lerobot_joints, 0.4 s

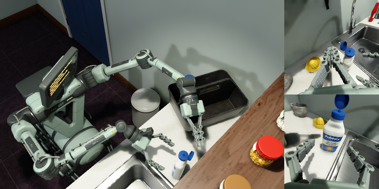R joints 104 5 -82 80 49 -65 62, 715 174 125, 83 34 -44, 38 -93 0, 106. L joints 126 43 -104 59 -57 52 -17, 790 266 253, 77 -45 -46, -50 -87 0, 0. Torso joints 222. Camera 924 -178 1129, -43 40 -81, 68 73 0
{"right_j1.pos": 104.5, "right_j2.pos": 5.3, "right_j3.pos": -82.2, "right_j4.pos": 79.8, "right_j5.pos": 48.8, "right_j6.pos": -64.8, "right_j7.pos": 61.9, "right_grip.pos": 92, "left_j1.pos": 126.4, "left_j2.pos": 43.3, "left_j3.pos": -104.4, "left_j4.pos": 58.8, "left_j5.pos": -56.7, "left_j6.pos": 52.0, "left_j7.pos": -17.0, "left_grip.pos": 0, "t1.pos": 222.3}

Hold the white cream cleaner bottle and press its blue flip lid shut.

{"right_j1.pos": 101.7, "right_j2.pos": -0.6, "right_j3.pos": -83.9, "right_j4.pos": 66.7, "right_j5.pos": 47.8, "right_j6.pos": -58.2, "right_j7.pos": 57.9, "right_grip.pos": 92, "left_j1.pos": 126.4, "left_j2.pos": 43.3, "left_j3.pos": -104.4, "left_j4.pos": 58.9, "left_j5.pos": -56.7, "left_j6.pos": 51.9, "left_j7.pos": -17.0, "left_grip.pos": 0, "t1.pos": 222.8}
